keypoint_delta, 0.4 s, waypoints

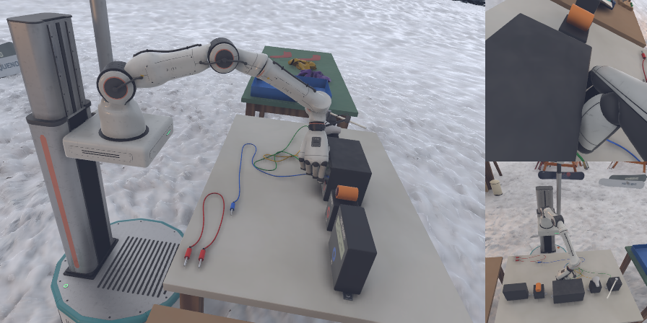R 368 681 1057, 23 97 10, -25 16 -95, 0, tips 18 55 153, 26 81 156, 9 64 89, -14 61 80, -31 59 73. Base. Camera 716, 4 51 86, 100 -8 0

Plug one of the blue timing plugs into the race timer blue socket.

R498498499496501501496501501t509514494i504484492m500501498r500501499l500500500 B501500500
